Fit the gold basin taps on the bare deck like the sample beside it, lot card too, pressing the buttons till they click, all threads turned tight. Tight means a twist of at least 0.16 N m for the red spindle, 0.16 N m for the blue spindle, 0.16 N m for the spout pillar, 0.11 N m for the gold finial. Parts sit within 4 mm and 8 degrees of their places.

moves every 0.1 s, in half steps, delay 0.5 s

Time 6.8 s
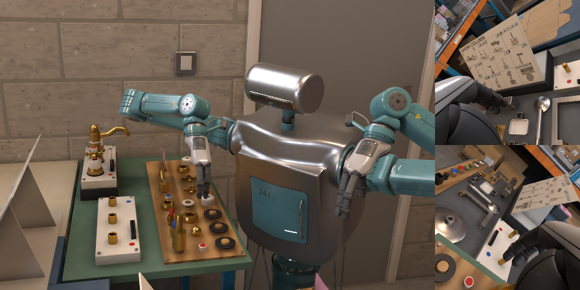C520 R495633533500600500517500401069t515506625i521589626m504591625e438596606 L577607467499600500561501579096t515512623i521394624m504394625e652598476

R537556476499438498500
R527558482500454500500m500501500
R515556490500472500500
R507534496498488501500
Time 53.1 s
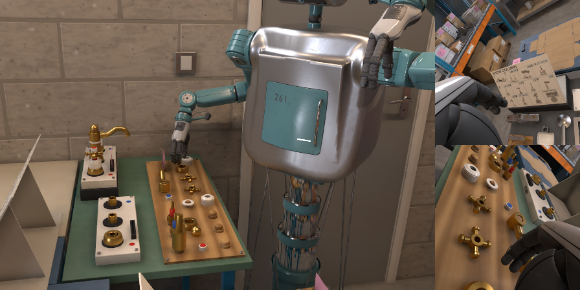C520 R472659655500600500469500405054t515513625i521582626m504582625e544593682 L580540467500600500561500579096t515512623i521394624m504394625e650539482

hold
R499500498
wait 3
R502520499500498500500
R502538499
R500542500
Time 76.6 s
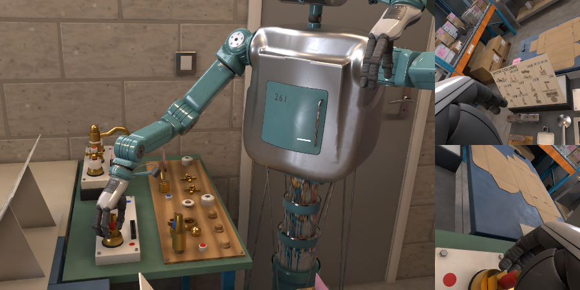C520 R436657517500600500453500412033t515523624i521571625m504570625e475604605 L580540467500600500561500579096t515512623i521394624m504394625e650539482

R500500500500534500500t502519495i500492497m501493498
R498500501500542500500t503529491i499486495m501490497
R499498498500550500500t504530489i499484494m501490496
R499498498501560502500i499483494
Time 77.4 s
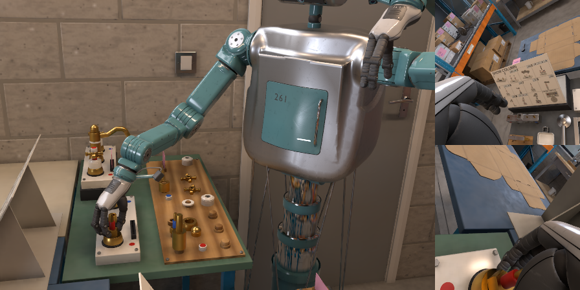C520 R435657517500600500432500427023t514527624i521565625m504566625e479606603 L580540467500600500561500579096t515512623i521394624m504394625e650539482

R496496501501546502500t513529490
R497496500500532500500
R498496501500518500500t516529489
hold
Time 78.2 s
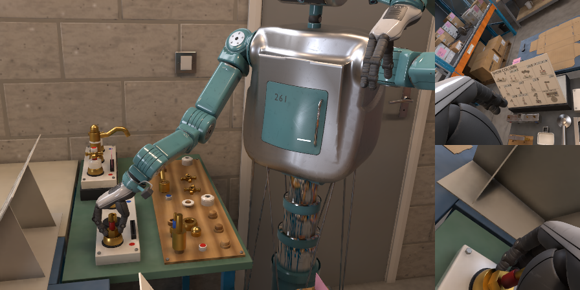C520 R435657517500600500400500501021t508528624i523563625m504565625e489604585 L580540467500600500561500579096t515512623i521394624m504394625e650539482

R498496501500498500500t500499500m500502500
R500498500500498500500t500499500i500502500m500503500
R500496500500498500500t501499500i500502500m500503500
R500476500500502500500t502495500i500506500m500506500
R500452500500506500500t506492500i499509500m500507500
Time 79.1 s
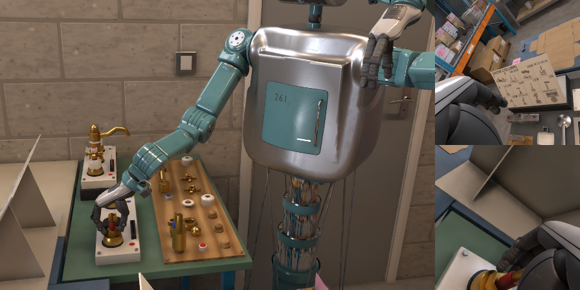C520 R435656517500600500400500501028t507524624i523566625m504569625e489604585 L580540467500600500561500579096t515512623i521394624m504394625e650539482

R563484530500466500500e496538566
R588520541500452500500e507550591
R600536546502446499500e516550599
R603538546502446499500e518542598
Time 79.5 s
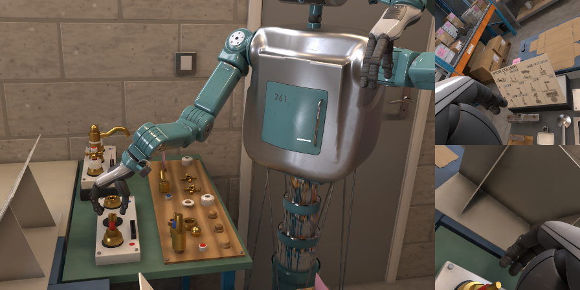C520 R435640518500600500400500503042t513518624i522574625m504575625e488603585 L580540467500600500561500579096t515512623i521394624m504394625e650539482

R600540546502446499500
R595538543500448497500
R577530534500458497500
R555520524502470499500
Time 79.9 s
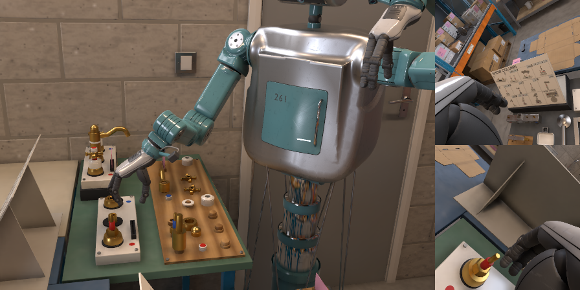C520 R450638524499600500403499475042t514518624i521575625m504575625e487610597 L579540467500600500561500579096t515512623i521394624m504394625e650539482

R529512512500484500500
hold
hold
hold
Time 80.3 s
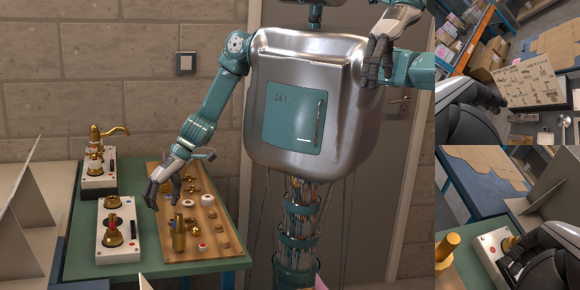C520 R471646534500600500419500441042t514518624i521575625m504575625e491617618 L580540467500600500561500579096t515512623i521394624m504394625e650539482

R498524501
R498548501
R500562500
R500564500
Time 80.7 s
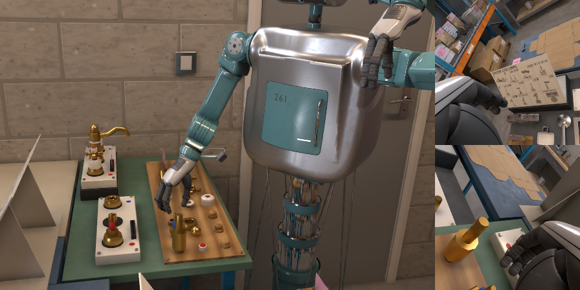C520 R476648536500600500426499433042t514518624i521575625m504575625e492618624 L580540467500600500561500579096t515512623i521394624m504394625e650539482

R500558500
R500544500
R500524500
R500508500
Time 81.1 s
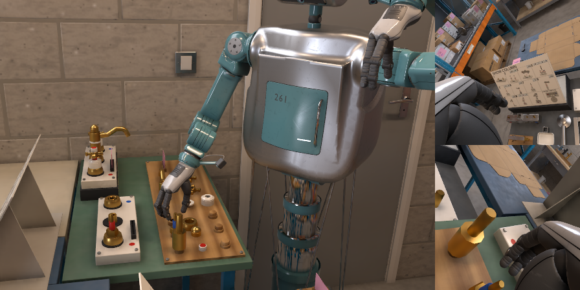C520 R476654536500600500426500433042t514518624i521575625m504575625e493618625 L580540467500600500561500579096t515512623i521394624m504394625e650539482

hold
hold
Rt501505500i500496500m500496500
hold
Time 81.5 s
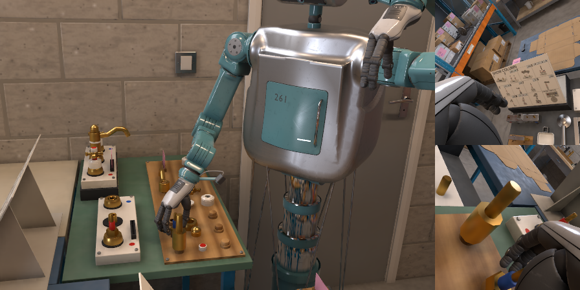C520 R476666536500600500426500433042t514518624i521575625m504575625e496619626 L580540467500600500561500579096t515512623i521394624m504394625e650539482

Ri500496500m500496500
Rt500504500i500496500m500496500
Ri500496500m500496500
Rt500503500i500496500m500496500
Rt500503500i500496500m500496500
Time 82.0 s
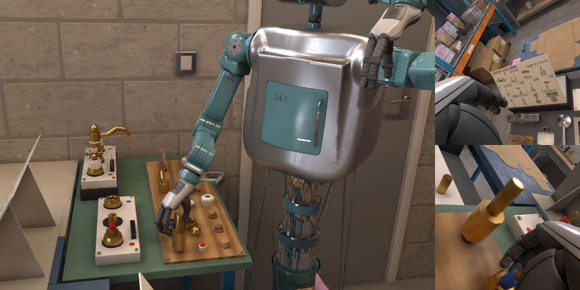C520 R476666536500600500426500433038t515520624i521573625m504573625e496619626 L580540467500600500561500579096t515512623i521394624m504394625e650539482

Rt500499500i500496500m500496500
Rt500498500i500501500m500496500
Rt500507499i500497500m500499500
Rt501516497i499493498m501498499
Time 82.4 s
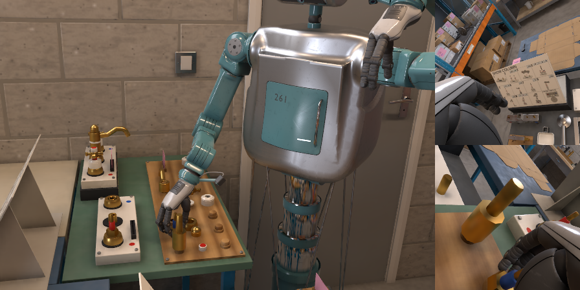C520 R476666536500600500426500433029t515524624i521568625m504568625e496619626 L580540467500600500561500579096t515512623i521394624m504394625e650539482

Rt501519495i499490497m501497498
hold
Rt502517496i500489497m500493498
Rt502517496i500488497
hold
Rt502518495
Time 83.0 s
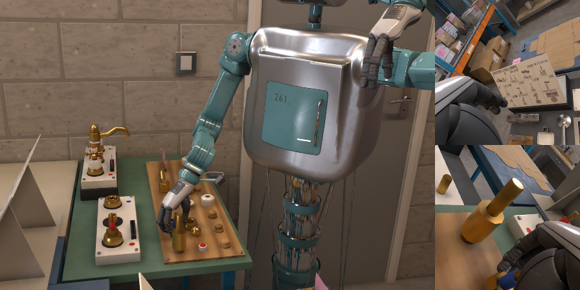C520 R476666536500600500426500433025t515526624i521565625m504566625e496619626 L580540467500600500561500579096t515512623i521394624m504394625e650539482

R498484501502498499500t502519494i499488496
R495456504e479490503
R470446520500484500500m500493497
R431462546500458500500
R401476566500440500500
R392478574499436498500
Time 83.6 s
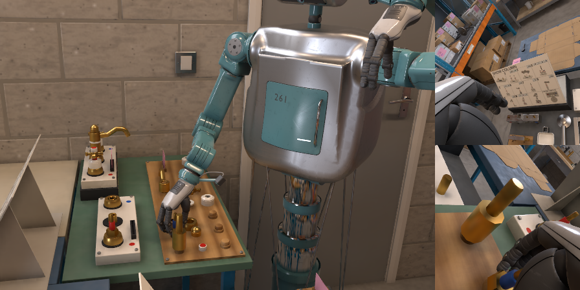C520 R476666536500600500426500433023t515527624i521565625m504565625e496619626 L580540467500600500561500579096t515512623i521394624m504394625e650539482

R395478571500436497500
R398478569500440500500
R400480567500442500500
R398480566500446500500
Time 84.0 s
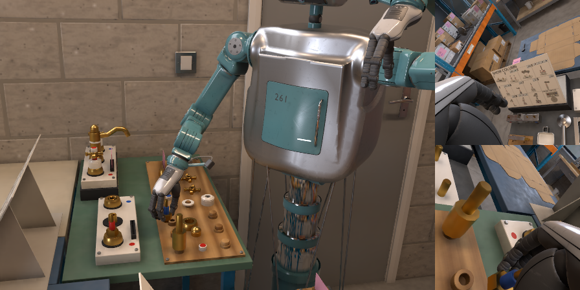C520 R466657543500600501441500419023t515527624i521565625m504565625e486614633 L580540467500600500561500579096t515512623i521394624m504394625e650539482

R405480561499448498500
R424484549499454498500
R446486536497464500500
R472492519498478501500
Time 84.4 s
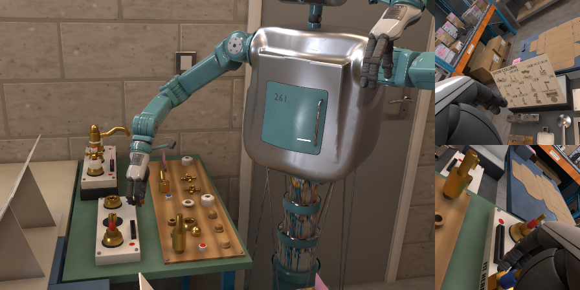C520 R445653558500600501483501401023t515527624i521565625m504565625e467592649 L580540467500600500561500579096t515512623i521394624m504394625e650539482

hold
hold
hold
hold
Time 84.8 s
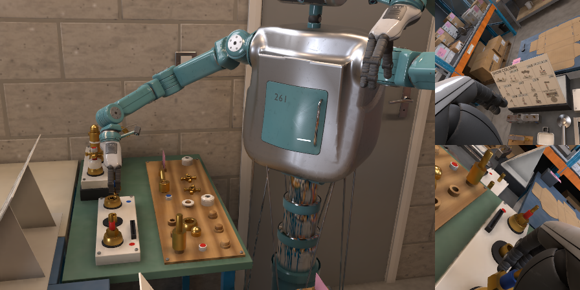C520 R426649570500600500518500402023t515527624i521565625m504565625e461583648 L579540467500600500561500579096t515512623i521394624m504394625e650539482

R498514501
R500528503
R501528502t501519494
R502522499
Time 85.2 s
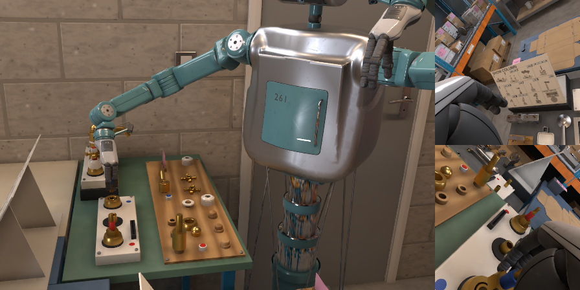C520 R424649571500600500524500403023t515527624i521565625m504565625e460584646 L580540467500600500561500579096t515512623i521394624m504394625e650539482

R500518500
R500516500
hold
R500502500
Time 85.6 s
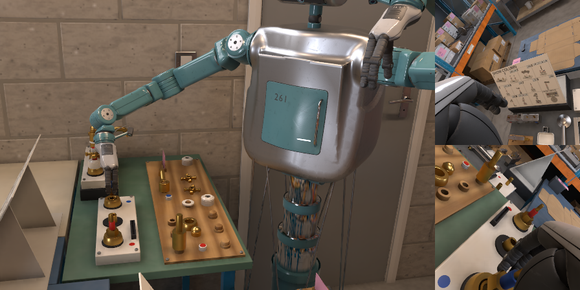C520 R424653572500600500524500403023t515527624i521565625m504565625e461585645 L580540467500600500561500579096t515512623i521394624m504394625e650539482

hold
hold
R500502500500504500500t501526491i500483494m501491496
R500502500502512499500t502527491i500482494
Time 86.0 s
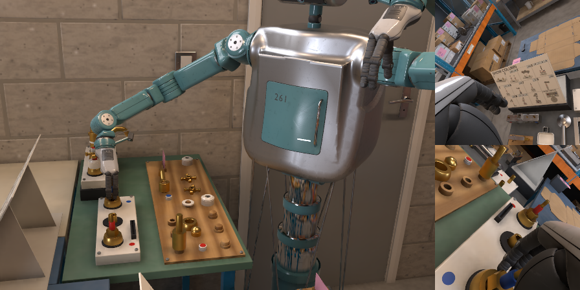C520 R424656571500600500524500403023t515527624i521565625m504565625e462587643 L580540467500600500561500579096t515512623i521394624m504394625e650539482

R498502501502536499500
R498502501501560502500t502528490m500490496
R498502501501572502500
R502502499500576500500e520506536
R502502496497578500500t506527491e541546523
R500502497497584500500e555570508
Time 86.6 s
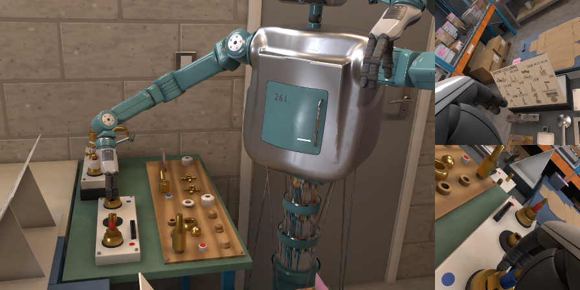C520 R424656571500600500521500402023t515527624i522565625m504565625e462587644 L580540467500600500561500579096t515512623i521394624m504394625e650539482

R499502498500590500500
R497502500501596502500t509527490m501491497
R497502500501602502500
R497500500500596500500
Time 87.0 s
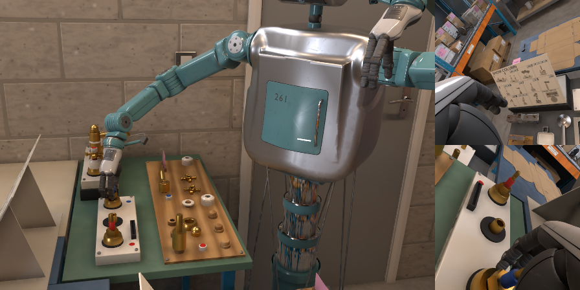C520 R424656571500600502472502404021t512528624i523564625m503565624e464585652 L580540467500600500561500579096t515512623i521394624m504394625e650539482

R499500498500580500500
R499500498501548502500
R499500498501520502500
R499500498500504500500
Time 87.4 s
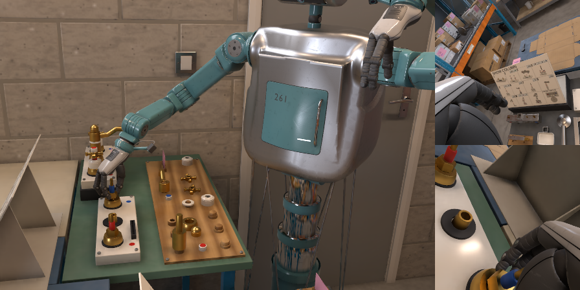C520 R424656571501600500420501440021t512528624i523564625m503564624e475600651 L580540467500600500561500579096t515512623i521394624m504394625e650539482

hold
Rt506523493i498486495m501493498
Rt502509498i499495498m500497499
R499500498502496499500t500499500i500501500m500501500
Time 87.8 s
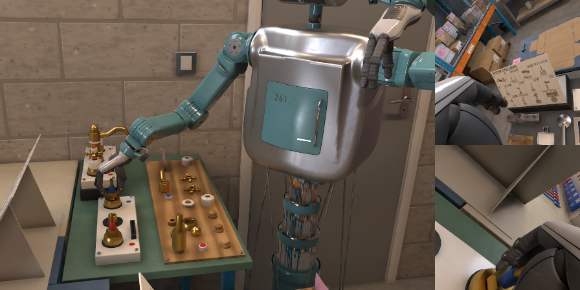C520 R423656571500600500400500491021t513528624i523564625m503564625e482610639 L580540467500600500561500579096t515512623i521394624m504394625e650539482

Rt500499500i500501500
R500500497500496500500t500499500i500502500m500502500
R501500486500494500500t500499500i500502500m500503500
R502500472500492500500t501497500i500505500m500505500
R511500470500490500500i499504501m501505500
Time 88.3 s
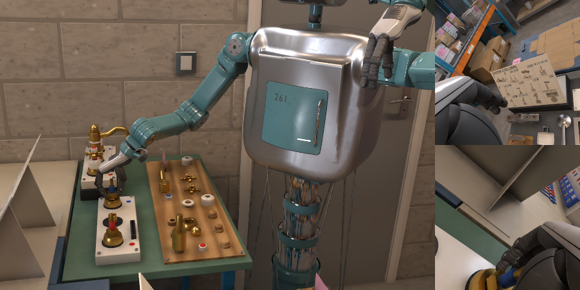C520 R423656571500600500400500493023t514527624i523564625m503564625e483611638 L580540467500600500561500579096t515512623i521394624m504394625e650539482

R520500480500490500500t502499500i499503500m501503500
R518500511500490500500t501500500i499501500
R510500542500492500500
R494502558500492500500i499500500
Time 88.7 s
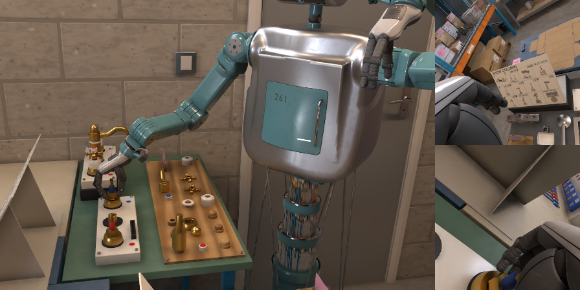C520 R423656570500600500401500489029t513524624i523567625m503567625e482610638 L580540468500600500561500579096t515512623i521394624m504394625e650539482

R482502555500492497500m500494499
R473502536502492499500
R470502508500492500500m500499500
R478500474500492500500
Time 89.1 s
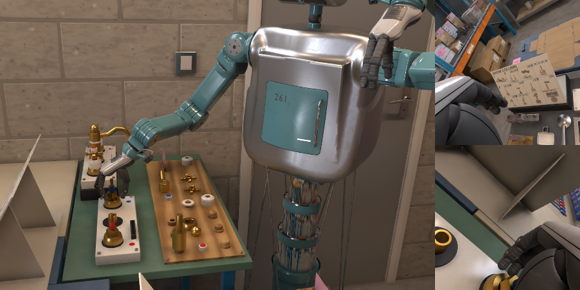C520 R426656568500600500402500482035t515522624i522570625m504574626e482611638 L580540467500600500561500579096t515512623i521394624m504394625e650539482

R491500452500492500500
R511500446500492500500
R525500447498492501500t505505500
R531500468500490500500t506509500
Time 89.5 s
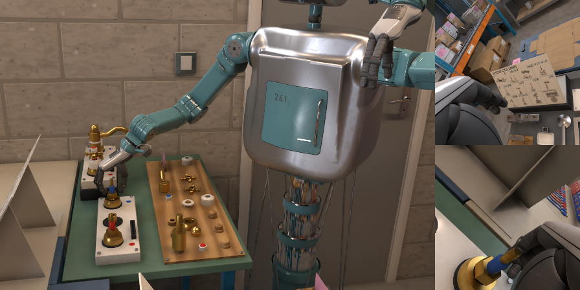C520 R422656577500600500403500476033t515522624i521571626m504570625e482607647 L580540468500600500561500579096t515512623i521394624m504394625e650539482

R531500497500490500500
R519500528500492500500t501501500
R503500550500492500500t500499500
R484502556500492500500
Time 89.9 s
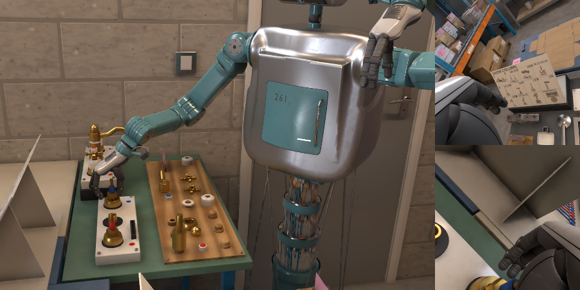C520 R422656568501600500405501470038t512517625i521571625m504570625e479608641 L580540468500600500561500579096t515512623i521394624m504394625e650539482

R470504552500492500500t499499500
R466502531502492499500
R470500502502492499500i499496499
R482500470500492500500i500499500
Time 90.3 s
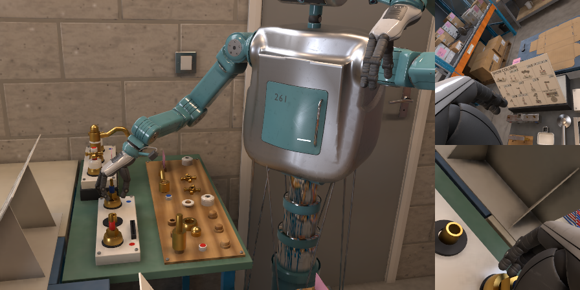C520 R427656569500600500407500463033t516524625i521570625m505574626e481608643 L580540467500600500561500579096t515512623i521394624m504394625e650539482

R502502451500492500500
R522500449500492500500
R535500452497490500500t506504500
R538500473498492501500t507508499e504504499
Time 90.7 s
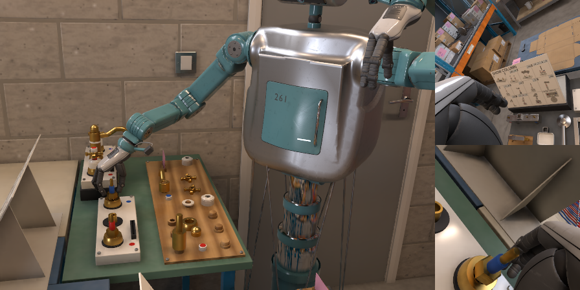C520 R421656577500600500410500457033t515523625i521571625m504571625e479603651 L580540468500600500561500579096t515512623i521394624m504394625e650539482

R531500502500492500500
R515500532500492500500t500501500
R495500549500490500500
R473502552502492499500
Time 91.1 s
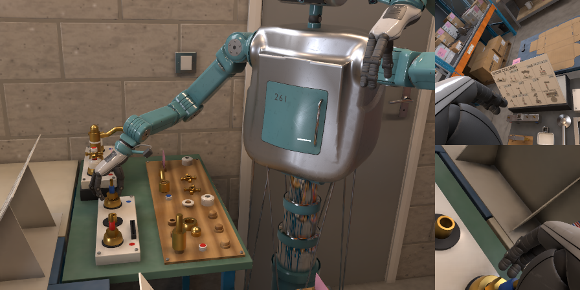C520 R423657568501600500412501452038t511517625i521570626m504571625e477605645 L580540468500600500561500579096t515512623i521394624m504394625e650539482

R461502544502492499500
R460502524502492499500m499496499
R469502498500492500500i499496499m500499500
R490500469500492500500
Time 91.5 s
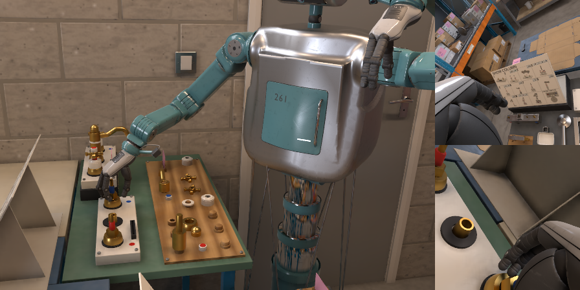C520 R427656569500600500416500446034t516524624i521570626m505575626e478604648 L580540467500600500561500579096t515512623i521394624m504394625e650539482

R511500451500492500500
R531500453500492500500i500501500
R544500459497492500500
R541500481498492501500t506508499
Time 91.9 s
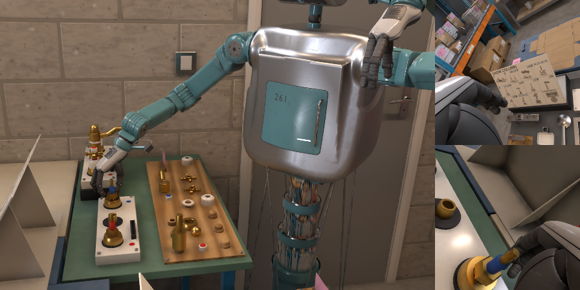C520 R420656576500600500420500441033t515523625i521571626m504570625e475598654 L580540468500600500561500579096t515512623i521394624m504394625e650539482

R531500508500490500500
R507500533500490500500t501501500
R483500548500492500500t499499500
R462500545500492500500
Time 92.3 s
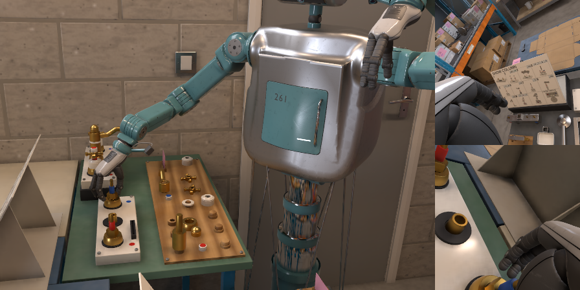C520 R424657568500600500423501436038t512517625i521570625m504570625e474600649 L580540468500600500561500579096t515512623i521394624m504394625e650539482

R455502536502492499500
R458502515502492499500i500496500
R471502491500492500500i500495500
R495500467500492500500i500498500
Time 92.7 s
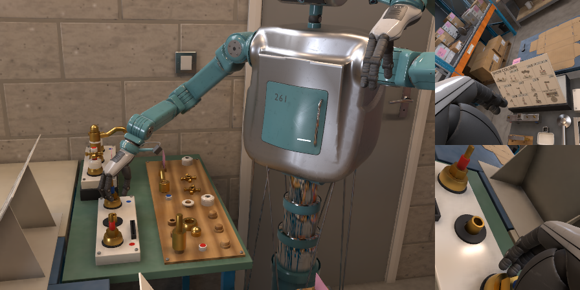C520 R428656570500600500428500430034t516523624i521571625m505574626e475599652 L580540467500600500561500579096t515512623i521394624m504394625e650539482

R520500456500492500500i499500500
R540500461500492500500i500501500
R552500469498492501500t505504500
R545500488500492500500t507508500
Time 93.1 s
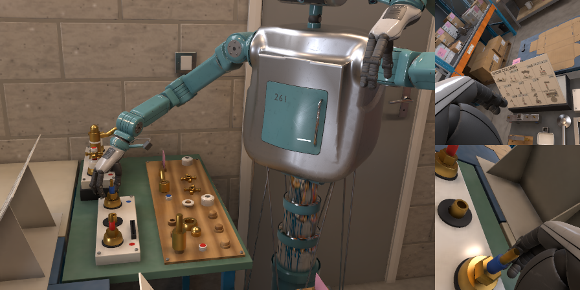C520 R419657575500600500433500426033t515523624i521571625m504571625e471594655 L579540468500600500561500579096t515512623i521394624m504394625e650539482

R527500513500492500500t503505500
R499500535499490498500t500501500
R475500542499490498500
R456500538500492500500
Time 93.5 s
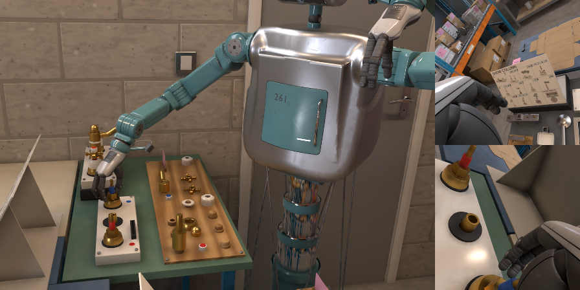C520 R424657568500600500437501422038t512517624i521571626m504571625e471596651 L579540468500600500561500579096t515512623i521394624m504394625e650539482

R447502527501492502500
R456502506503492500500i499496499
R473502484502492499500i499495499
R503500466500492500500i500499500
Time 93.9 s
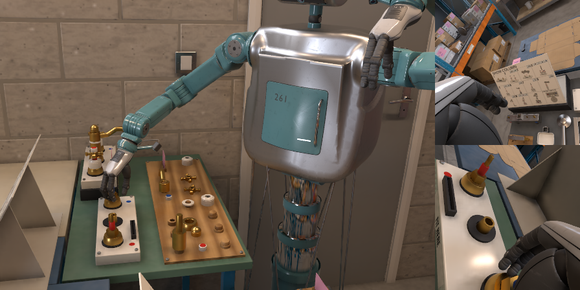C520 R428657571500600500443500418034t516524624i521571626m505574626e472594655 L580540467500600500561500579096t515512623i521394624m504394625e650539482

R529500460500492500500
R548500470500492500500
R558500479497492500500t505504500
R546500498497492500500t507507500
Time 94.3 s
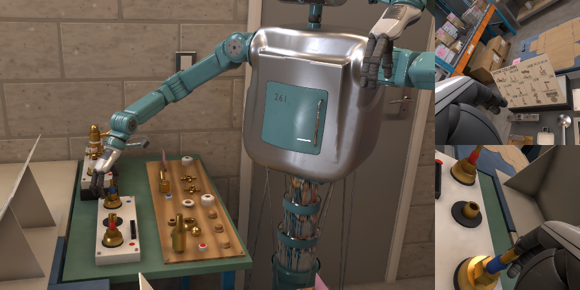C520 R419657574500600500448501414033t515523624i521571625m504571625e468590655 L579540468500600500561500579096t515512623i521394624m504394625e650539482

R523500520500492500500t503505500
R493500535500492500500t500501500
R469500537500490500500
R448502529502490499500
